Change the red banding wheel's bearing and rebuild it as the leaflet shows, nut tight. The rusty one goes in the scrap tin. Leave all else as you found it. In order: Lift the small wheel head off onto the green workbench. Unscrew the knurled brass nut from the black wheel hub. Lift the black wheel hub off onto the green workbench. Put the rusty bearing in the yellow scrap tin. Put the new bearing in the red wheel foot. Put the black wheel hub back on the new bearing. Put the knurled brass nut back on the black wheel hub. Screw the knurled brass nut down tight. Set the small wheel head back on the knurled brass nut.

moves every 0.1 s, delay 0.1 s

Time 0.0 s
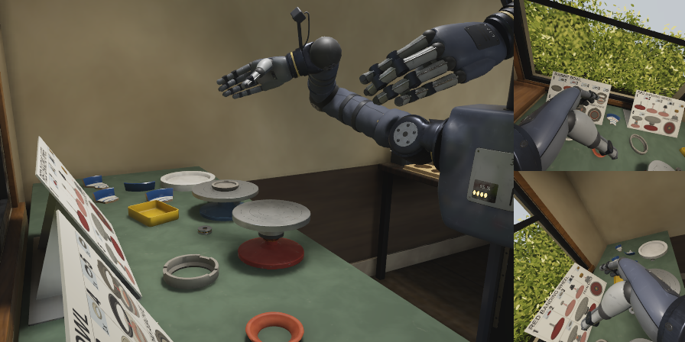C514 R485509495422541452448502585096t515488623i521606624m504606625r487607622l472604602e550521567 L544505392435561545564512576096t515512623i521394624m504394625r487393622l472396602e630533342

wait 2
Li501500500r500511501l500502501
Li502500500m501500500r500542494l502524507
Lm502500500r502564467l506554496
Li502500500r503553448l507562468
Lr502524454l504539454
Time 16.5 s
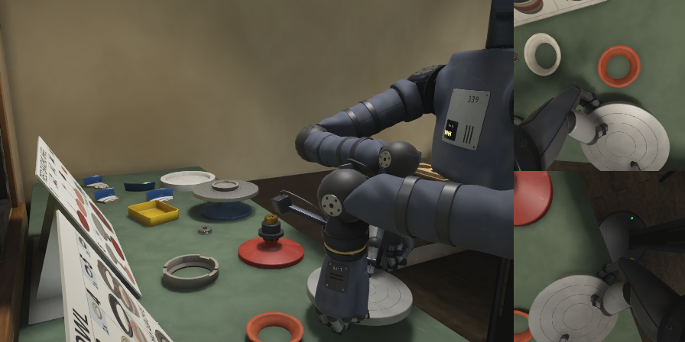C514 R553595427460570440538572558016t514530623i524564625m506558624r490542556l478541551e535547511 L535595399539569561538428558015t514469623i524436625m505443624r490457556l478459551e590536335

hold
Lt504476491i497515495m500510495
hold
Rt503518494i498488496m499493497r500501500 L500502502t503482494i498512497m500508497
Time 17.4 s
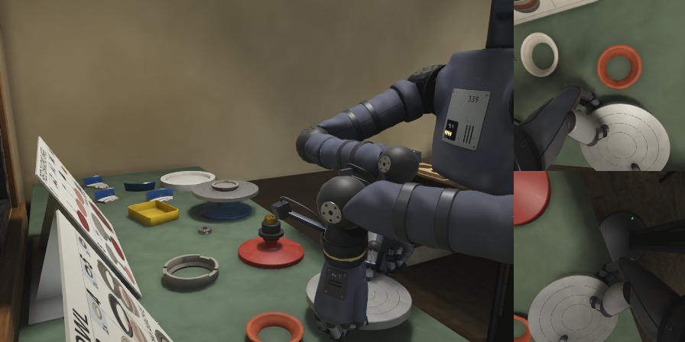C514 R553596428461570440539571558021t515526624i524565625m506559625r490542556l478541551e535548511 L534596399539570560538428558021t515473623i524434625m505441625r490457556l478459551e590537336

R509496515t500490500i500511500m500517500r500500503l500500503 L490494485t500510500i500490500m500483500r500502504l500500503
R507482512t500489500i500509500m500518499r500499503l500499503 L492477489499501501500t500511500i500493500m500481499l500501503
R503467507t500493501m500514500r500499507l501498506 L496462499500504503500t500507501m501484499r500502507l501502506
R499462511499504498500t500499500m500503500 L495463511501515509500t500501500i500499500m501496500r500500504
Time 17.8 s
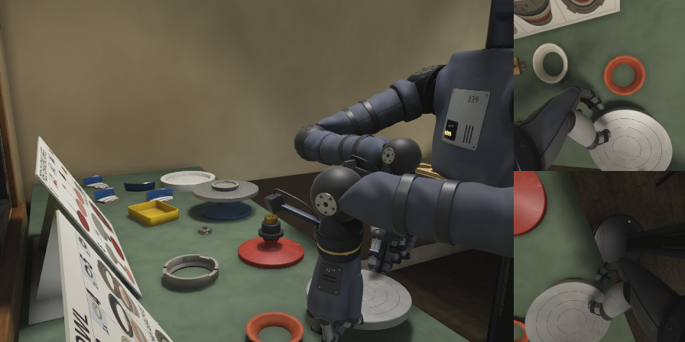C514 R556591432461571441539571559044t515517624i524575625m506577625r490541559l478541554e535547514 L531590394539571559540429558043t514483624i524425625m505424625r490459559l478459554e590535335

R495465521498509495500m500498501l500500503 L492473520502526514500t501498501m501502501r500500504l500500503
R490476533497515493500t500501500r500500502l500500502 L490482526502532517500m500504501r500500502l500500502
R487487541496519492500r500500502l500500502 L490488527502533518500r500500502l500500502
R487493544495521492500m500499500r500500502 L491492526502532518500r500500502
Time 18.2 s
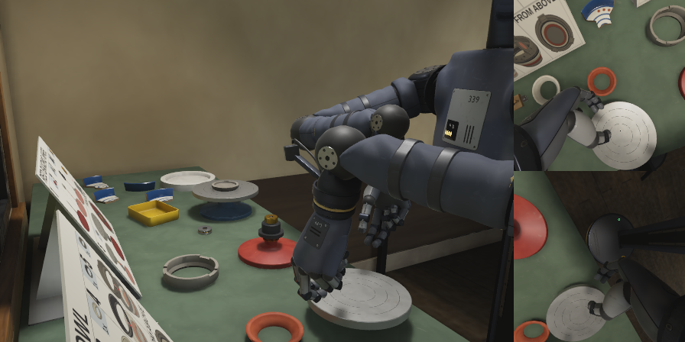C514 R553579443457572445553569549044t515517624i524576625m506577625r490541564l478540558e533542522 L528580402543578545573441534043t515482625i524425625m506423625r490459564l478460558e587532336

R487494543495521493500e514506555 L492494526502532518500
R486494542495521493500 L492495526502533518500r500501501
R484494543495522494500 L492496526502533517500
R482492542495523495500 L492496527502533517500e490502507
